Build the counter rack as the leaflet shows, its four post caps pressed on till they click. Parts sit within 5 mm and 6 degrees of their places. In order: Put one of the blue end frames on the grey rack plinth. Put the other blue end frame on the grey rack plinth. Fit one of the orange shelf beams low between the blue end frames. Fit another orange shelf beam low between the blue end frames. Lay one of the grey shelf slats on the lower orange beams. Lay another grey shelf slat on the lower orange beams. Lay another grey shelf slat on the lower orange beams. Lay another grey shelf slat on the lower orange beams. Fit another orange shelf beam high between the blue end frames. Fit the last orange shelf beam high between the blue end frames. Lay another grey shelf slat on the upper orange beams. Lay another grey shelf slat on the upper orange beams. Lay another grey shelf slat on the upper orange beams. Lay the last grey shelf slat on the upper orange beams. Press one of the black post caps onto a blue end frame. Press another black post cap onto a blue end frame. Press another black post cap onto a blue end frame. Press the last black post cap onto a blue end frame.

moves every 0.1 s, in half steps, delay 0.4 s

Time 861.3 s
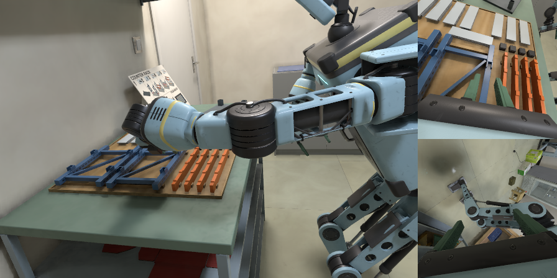C521 R621650568532567433578442479110e632541610 L459587457516570569598500478032e517547383

R535604510517526512500
R533604501517524512500
R532604492516524513500e557582450
R527602480516522513500e571584433
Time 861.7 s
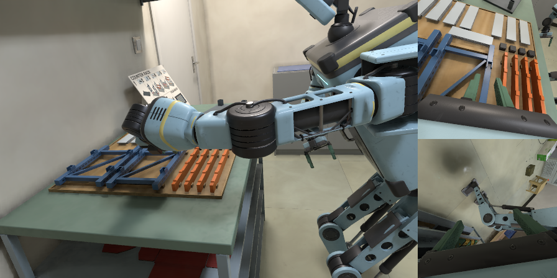C521 R629673571513575435574449457110e637555608 L459587457516570569598500478032e517547383

R526598465516520513500e571586420
R515592449513516513500e560584413
R501584436507512512500e541580411
R491574427505510512500
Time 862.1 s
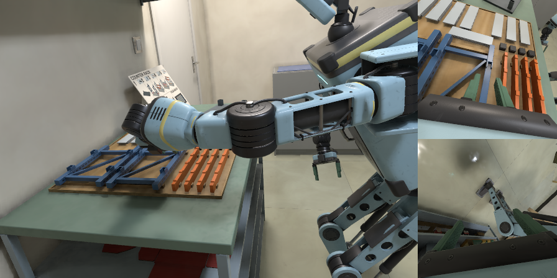C521 R636696571495582443569462439110e647573600 L459587457516570569598500478032e517547383

R481564422503508510500
R481548430504504507500
R482532450502502506500
R490516472
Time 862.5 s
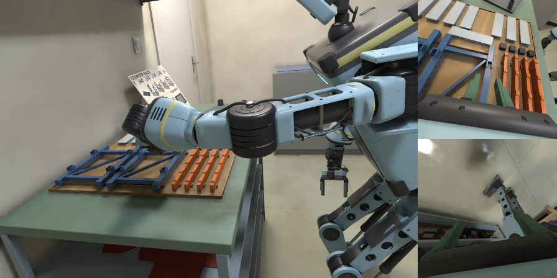C521 R639717557480584450564473428110e660595576 L459587457516570569598500478032e517547383

R495506488
hold
hold
L500502500
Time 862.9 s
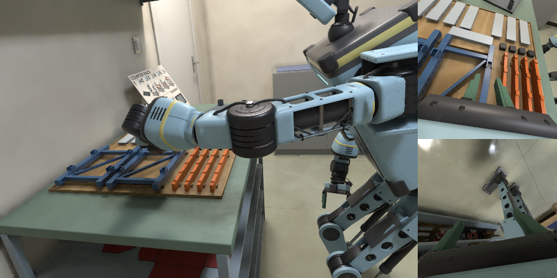C521 R636725546475584452564477426110e660603567 L459587457516570569598500478032e517547383

L502512499
L502522499
L502528496
L502528496
L502528499
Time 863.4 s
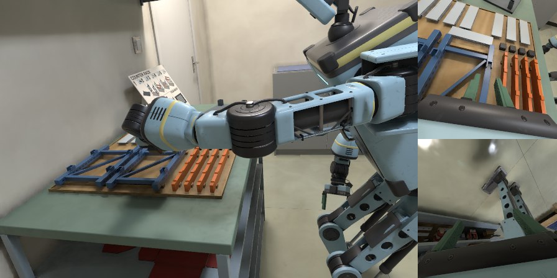C521 R635725546475584452564477426110e660603567 L459587457516570569598500478032e517547383

L500528500
L498528501
L500528500
L500524500
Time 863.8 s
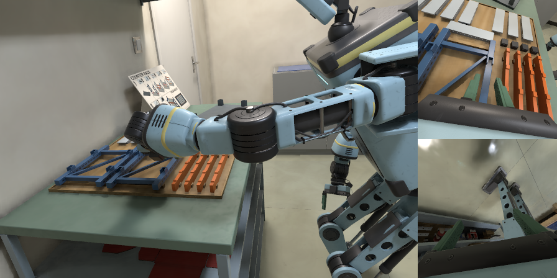C521 R635725546475584452564477426110e660603567 L459594457516570569598500478032e518551382

L500518500
L500510500
hold
hold
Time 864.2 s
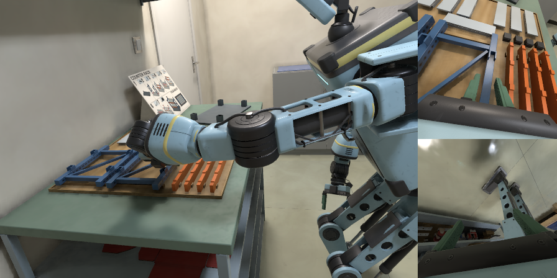C521 R635725546475584452564477426110e660603567 L459600457516570569598500478032e518554383

L501500502500500500468
hold
hold
hold
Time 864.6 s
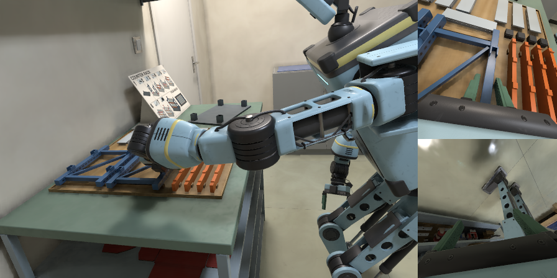C521 R635725546475584452564477426110e660603567 L459602456516570569598500478032e518554383

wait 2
L499474498
L502450499499498498500
L507436499499490493500
L517438496497480484500e506464466
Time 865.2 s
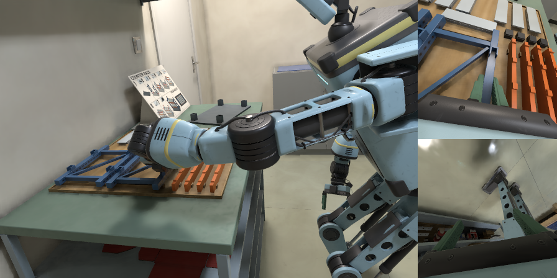C521 R635725546475584452564477426110e660603567 L459602457516570569598500478018e518554383

L528442490496476480500e511462454
L539450488495474478500e516466445
L547456487496474477500
L548454486496474477500
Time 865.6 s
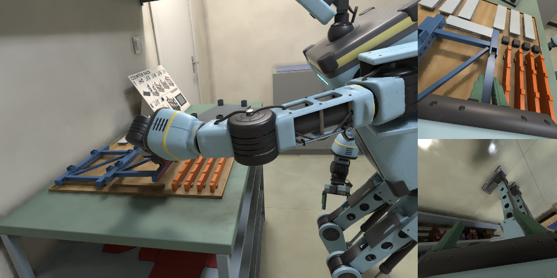C521 R636725546475584452564477426110e660603566 L461592456516571569598494484018e518548379

L548456486496474477500
R500500500 L548460486496474477500
L548458486495476475500
L544454487494476477500
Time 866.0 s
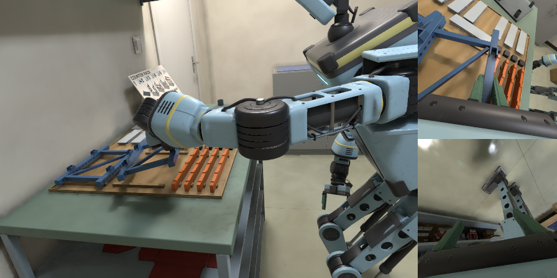C521 R635725546475584452564477426110e660603567 L469581454514571569597476505018e522541368

L539448488495474478500
L534444490496474477500
L522440492496474477500
L510436494496474477500e509462495
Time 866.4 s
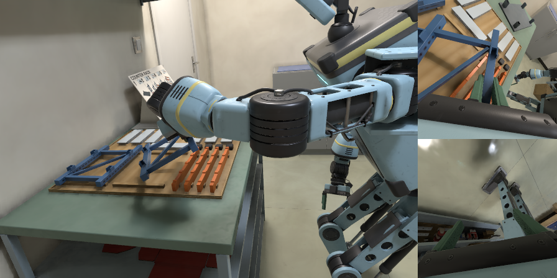C521 R635725546475584452564477426110e660603567 L480572451514571570588459525018e527536359

L500434497495474478500
L494434499495474478500
L486438502495474475500
L478436502496474477500
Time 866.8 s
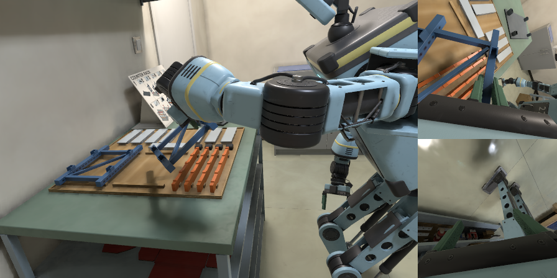C521 R635725546475584452564477426110e660603567 L486560449512570570571445543018e531529355

L474440503495474478500
L474442503496476480500
L477454504497480481500
L483466504497484487500
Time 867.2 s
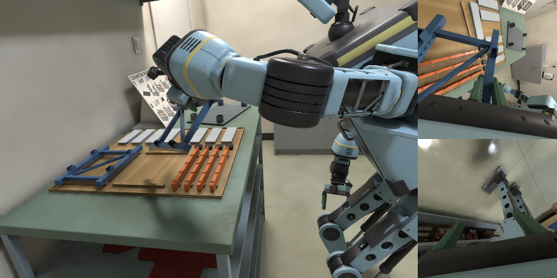C521 R635725546475584452564477426110e660603566 L484546449511571570549435558018e530522358

L488482502
L497492500500498500500
hold
hold
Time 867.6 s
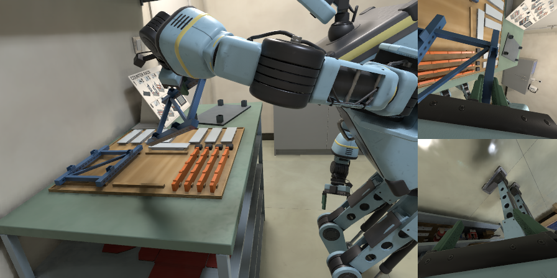C521 R635725546475584452564477426110e660603566 L479536450511570570528430566018e528517364

R500500500498500501500 L500500500
R498496501e505498493 L500502500e501490502
R496488501e510492487 L500502500e503486500
R496480501e513484481 Le502484499
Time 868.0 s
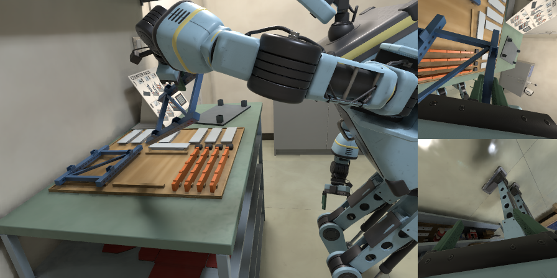C521 R635725546475584452564477426110e660603566 L478534450510570570525430567018e528516364

R496474501501500502500e513478481 L499500498497500500500e502482499
R497470500e512474480 L499502498e503478497
R497466500e510470481 Le505474496
R498462501e510468481 Le506472498
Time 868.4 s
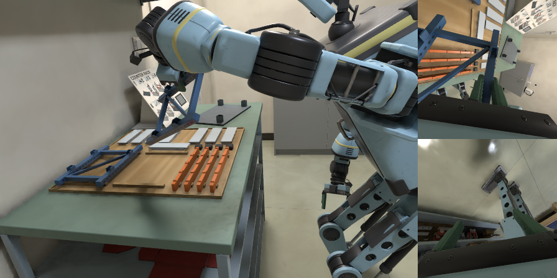C521 R635723546475584451564477427110e661601564 L478534450510570570526430566018e529514364

R498462501e510466481 Le506472498
R500464500e509468480 L500500500e507472499
R502468499e507472481 L500500500e506474501
R504474499e509478482 L500496500e506478501
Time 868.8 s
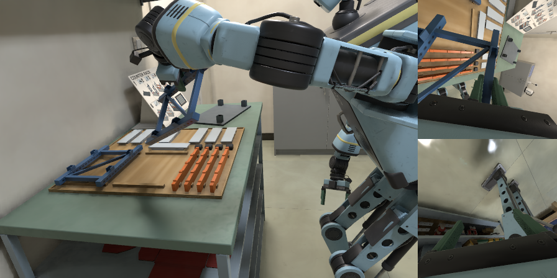C521 R634717546474584452564477427110e663597561 L478534450511571570525430567018e529511363

R504480499e507484484 Le504484502
R507488499e507490484 L502496499
R506496501e504496483
R503500500
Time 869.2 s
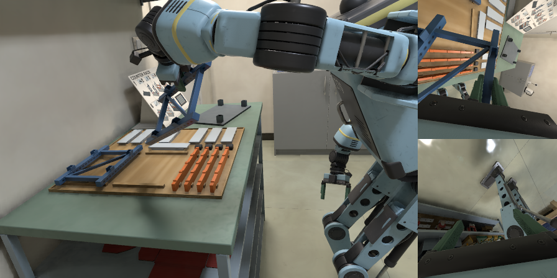C521 R634708546474584452564477426110e666589556 L478534450511571570525430567018e531504364

R500500500500500500500
hold
hold
hold
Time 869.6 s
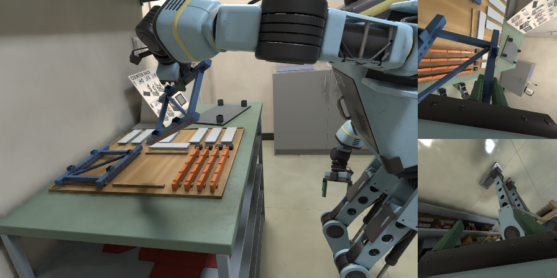C521 R636706546474584452564477426110e667588553 L478535450511571570525430567018e531503364

B502497497
B505492491
R498500501 B509487485
B512482479
B515478475
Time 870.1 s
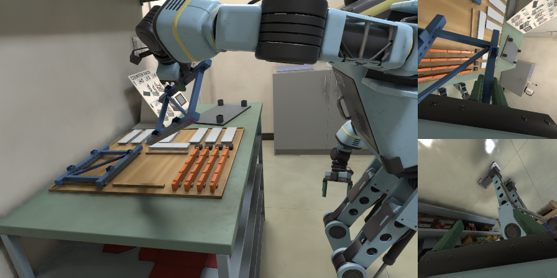C521 R636706546474584452564477426110e667588553 L478534450511571570525430567018e531503364

B518474470
B520470466
B522467462
B523465460
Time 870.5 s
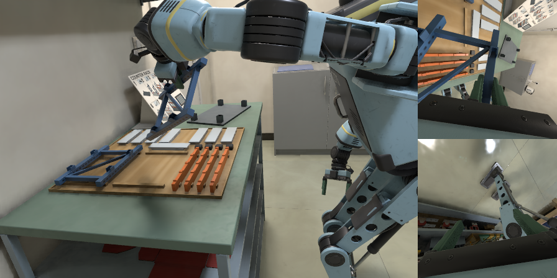C521 R637706551472584453561477424110e668588557 L475534462514571569528430566018e525503374

B524463458
B524462457
B524462457
B524463458
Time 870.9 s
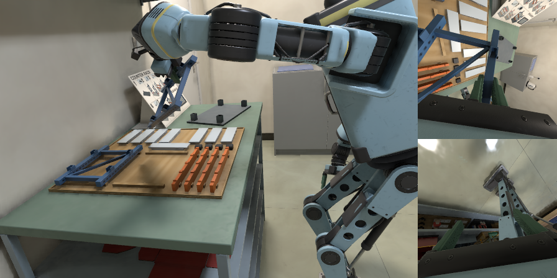C521 R640706565467584456551477417110e673588569 L470534496522571567536430562018e507503407

B523465460
B522467462
B520469465
B518472468
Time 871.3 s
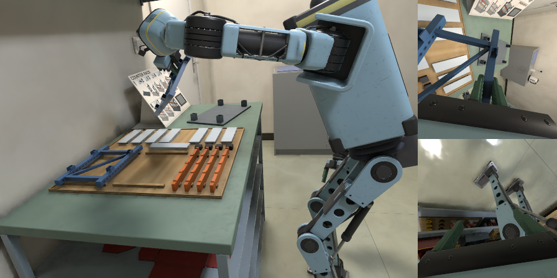C521 R647706581462584461540477411110e680588581 L469534535530571564543430557018e493503441

B516476472
B513481478
B510486484
B506491489
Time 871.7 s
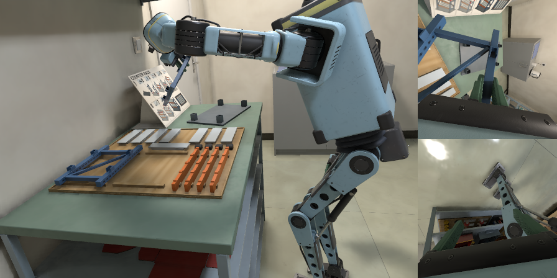C521 R654706594458584465530477407110e687588590 L472534568537571560550430552018e486503471

B503496494
hold
hold
L499498498
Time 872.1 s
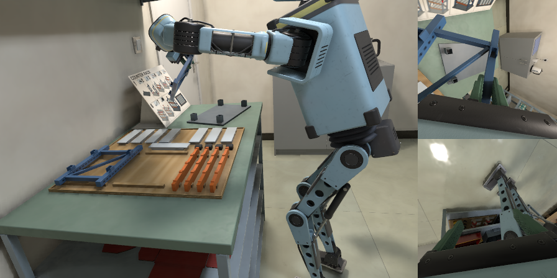C521 R658706601455584468524477406110e690588594 L475534587541571557553430549018e484503486

hold
hold
hold
hold
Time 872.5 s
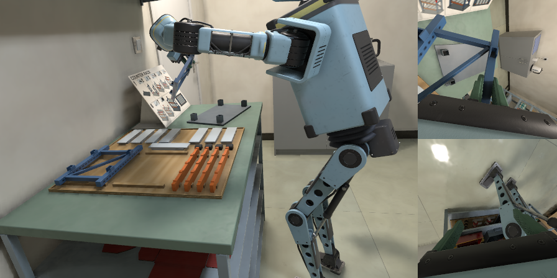C521 R659706601455584469523477406110e690588593 L475534587541571557553430548018e483503486

L525498489496492495500
L554498481491484489500
L575498471487478485500
L585498468485476482500
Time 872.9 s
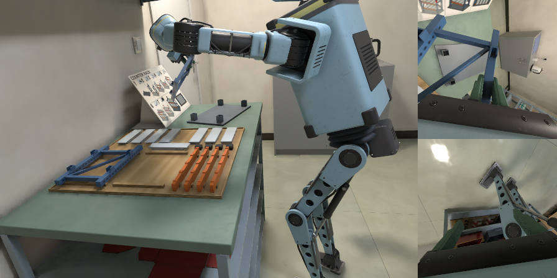C521 R659706601455584469523477406110e690588593 L475534588541571557553430548018e483503487

L590498467486474480500
L591500468485474482500
L591500468485474482500e515476462
L591498471485474479500e515472472
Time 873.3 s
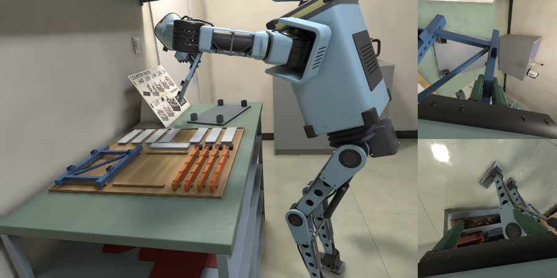C521 R659706601455584469523477406110e690588594 L488534584540571558539430559018e485500477

L593500480485474479500e514468483
L590502492485476482500
L579510523485476482500
L559510552485474479500
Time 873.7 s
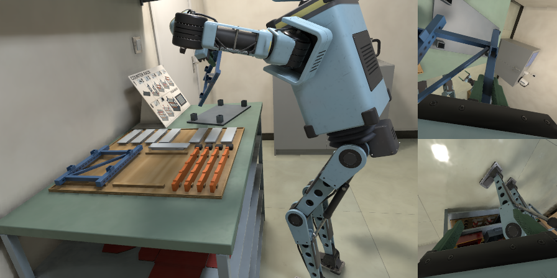C521 R659706601455584469523477406110e690588594 L508534577539571559515432572018e488496468

L529512575485474479500
L501512588486472480500
L482512593486472480500
L472510594486472480500
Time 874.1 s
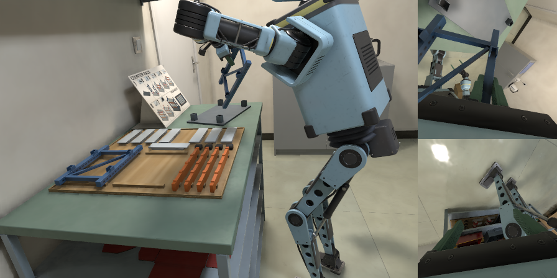C521 R659706601455584469523477405110e690588593 L526535579539571559490440579018e489487475

L468510592488474479500
L466510594488472479500
L465510592486472477500
L465510592486472477500
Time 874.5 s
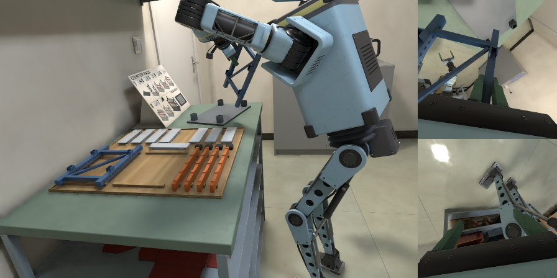C521 R659706601455584469523477406110e690588594 L526538598538571559465452580018e490484495

L468510592488472479500
L468510592488472479500
L468512592488474479500
L468514589488474479500
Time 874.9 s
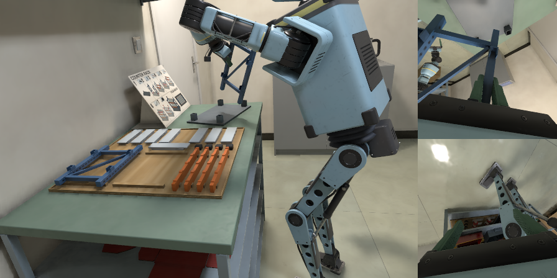C521 R659706601455584469523477406110e690588594 L519541618537571560442467575018e492488513

L470520585489474481500
L472526578489474481500
L481538552493480485500
L492546522497488490500
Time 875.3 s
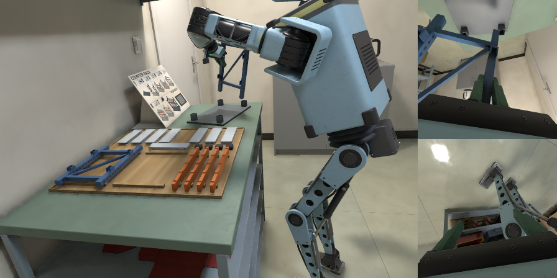C521 R659706601455584469523477406110e690588594 L513544635537571560426483565018e496494527

L495536504
hold
hold
hold
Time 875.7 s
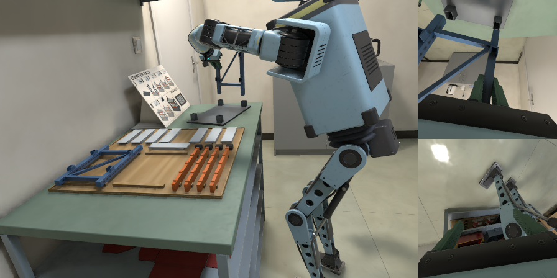C521 R659706601455584468523477406110e690588594 L507552652535571561414498551018e505505544

L501504502497500497500
L503512503496500495500
L503516503
L501514502
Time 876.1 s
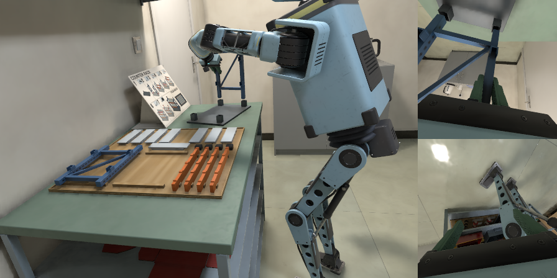C521 R659706601455584469523477406110e690588594 L507555652535571561414499550018e505507544

L502514499
L502512499
L499506498500500497500
L502502499
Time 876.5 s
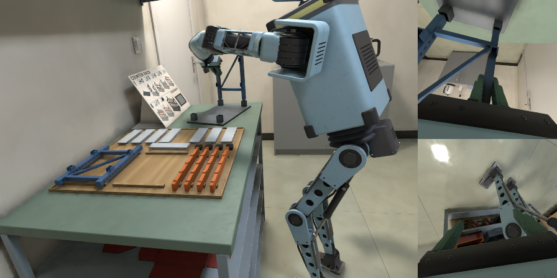C521 R659706601455584469523477406110e690588594 L507558653536571560414501550018e506509546

hold
hold
hold
hold
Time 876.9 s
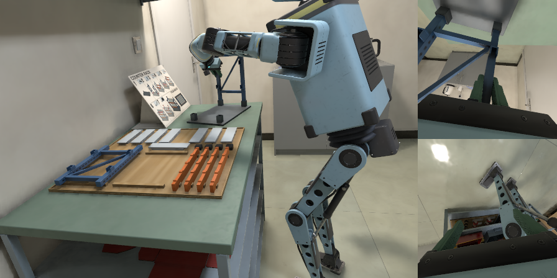C521 R659706601455584469523477406110e690588594 L507561653536571561414501550018e505510546

L503498497
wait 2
L504510499
L504522499
L503530497
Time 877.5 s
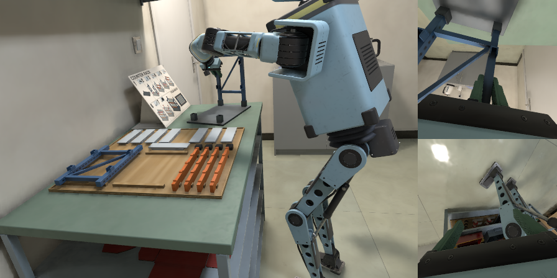C521 R659706601455584469523477406110e690588594 L507561653536571561414500550018e505510545

L503526497
L503516497
hold
hold
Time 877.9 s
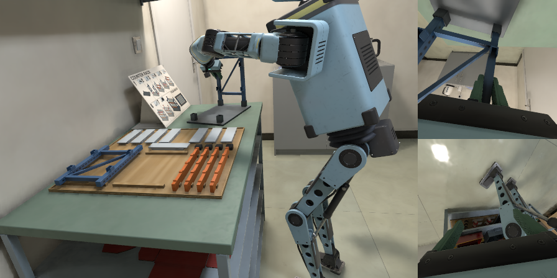C521 R659706601455584469523477406110e690588594 L507565653536571561414500550018e505512545

L504498499499500498516
L506498501
hold
hold
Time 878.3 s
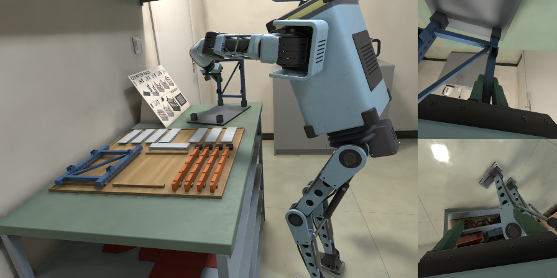C521 R659706601455584469523477406110e690588594 L507567652536571561414500550018e505514545

hold
hold
hold
hold
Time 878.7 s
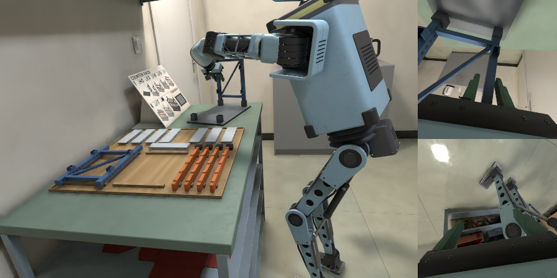C521 R659706601455584469523477406110e690588594 L508567653536571561414501550034e505514546

hold
L497500500
hold
hold
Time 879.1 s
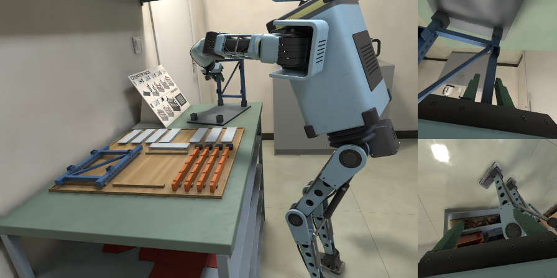C521 R659706601455584469523477406110e690588594 L508567653536571561414501550034e505514546

hold
L490482485
L480462470
L472452461501500502500
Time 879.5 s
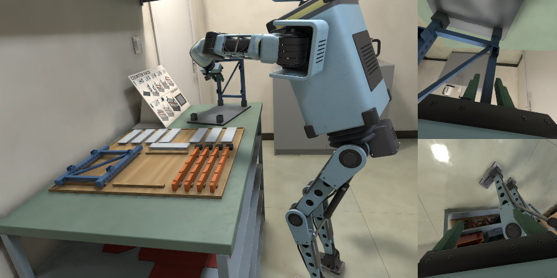C521 R659706601455584469523477406110e690588594 L507567652536571561414501550034e505514546

L478456458501502502500
L495470460504508507500
L515488462507514515500
L530504464511520519500
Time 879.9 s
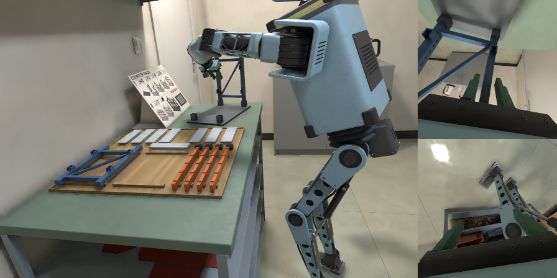C521 R659706601455584469523477406110e690588594 L504560647536571561414500550034e501508540

L540512467514524523500
L543518467513526525500
L541518468513524525500
L540518467512524524500
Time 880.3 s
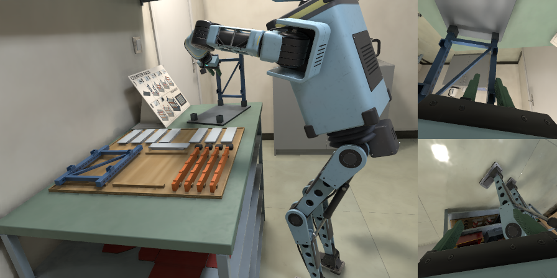C521 R659706601455584469523477406110e690588594 L506556639535571562419489558034e495502530

L536520465512526524500
L535522463513526525500
L530524462513524525500
L526524460511524525500
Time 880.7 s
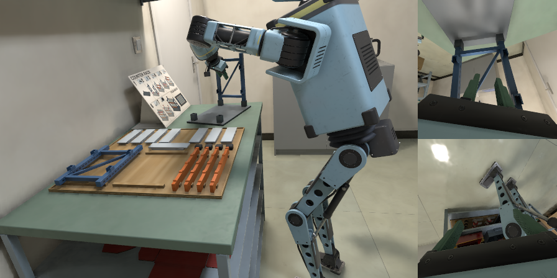C521 R659706601455584469523477406110e690588593 L515560632533571563435469569034e493498524

L522528458511526525500
L511532457512526527500
L503534456512524527500
L494532458512524524500
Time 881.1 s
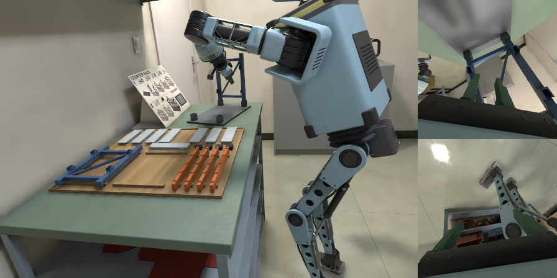C521 R659706601455584469523477406110e690588593 L522565624531571563457451576034e492495520

L482532460511526525500
L472534463511524525500
L470530468511524525500
L474524475508520519500
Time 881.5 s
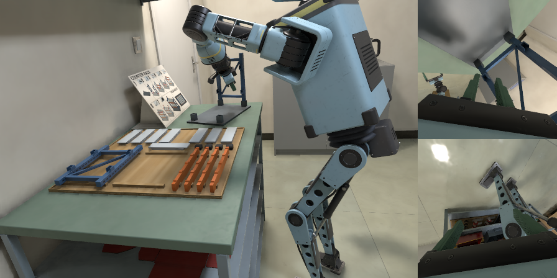C521 R659706601455584469523477406110e690588593 L524572614529571564483438576034e491492516

L480516485506514513500
L488510492504506507500
L496502498
hold
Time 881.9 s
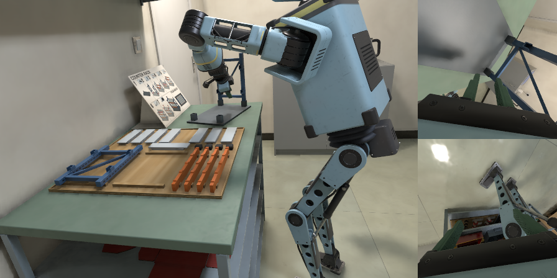C521 R659706601455584469523477406110e690588594 L518578607527571565508431572034e487498509

hold
hold
B498503500
B496509500
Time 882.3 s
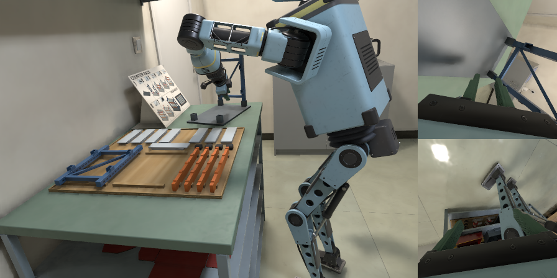C521 R659706601455584469523477406110e690588594 L516580606527571565512430571034e487499508

B493515500
B491520499
B488525499
B486529499
B485532499
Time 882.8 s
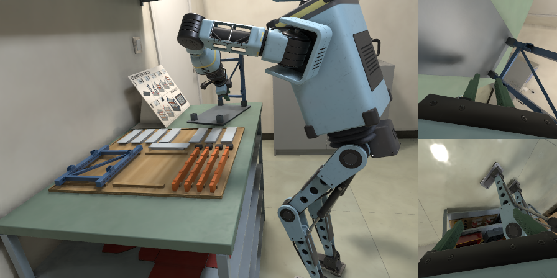C521 R658706598455584468523477406110e690588590 L516580603527571565512430571034e486499504

B484534499
B484535500
B484535500
B484534499
